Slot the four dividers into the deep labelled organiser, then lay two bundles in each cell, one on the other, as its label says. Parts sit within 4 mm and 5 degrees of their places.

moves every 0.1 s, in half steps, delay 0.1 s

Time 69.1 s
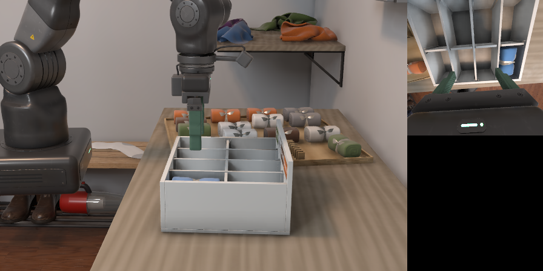C516 R497575501500600500496500400096e445451541

R503506612502498499500
R503508612
R502508610500498500500
R502508610
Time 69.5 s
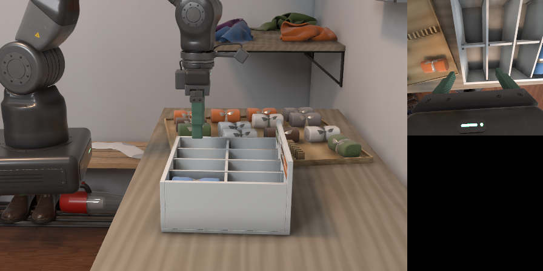C516 R498577525500600499497499400096e443449552

R502510610502498499500
R501516606502496499500
R501534592
R504548574
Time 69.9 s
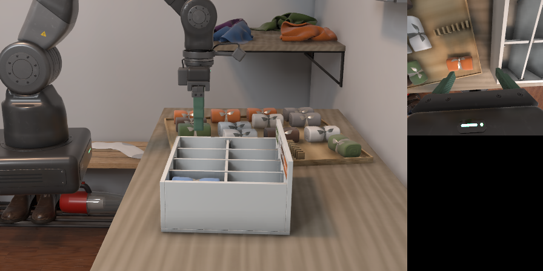C516 R498581548500600499499499400096e444449562

R503542549
R500528527
R500514513
R499506504
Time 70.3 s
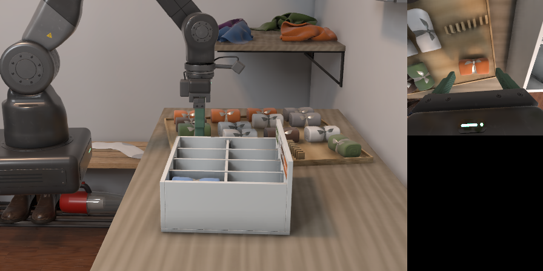C516 R499588555500600499499499400096e450452566

hold
hold
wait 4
R499500498
hold
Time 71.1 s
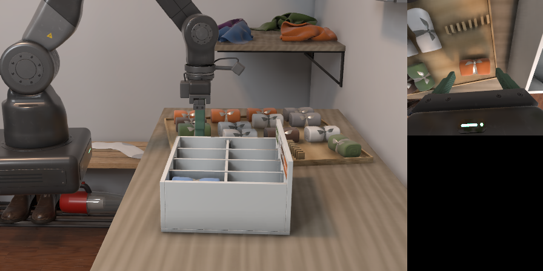C516 R499589555500600500499500400096e450452566

hold
hold
R498518499500498500500
R498534499
R498536501
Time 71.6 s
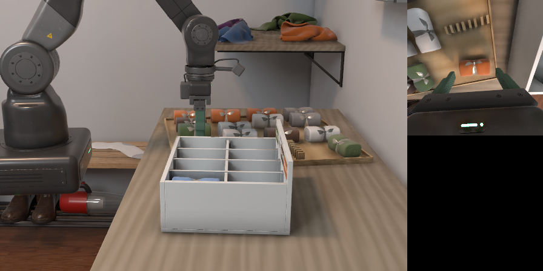C516 R498592555500600500500500400096e454454566

R498526501
R498512501
hold
hold
